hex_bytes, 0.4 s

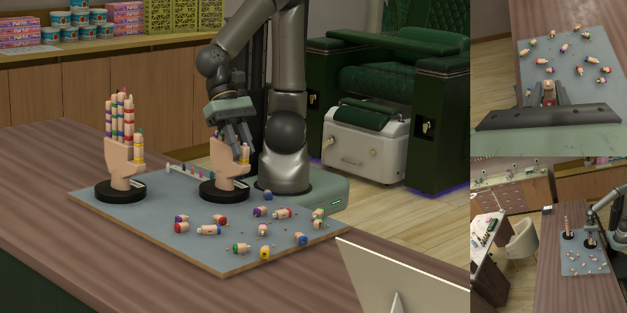R 35 524 1697, 35 80 -49, -80 -1 -59, 27. Base. Camera 670, 1 30 95, 100 -3 0

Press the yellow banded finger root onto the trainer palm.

82E80766C8017897FDC1B800800800
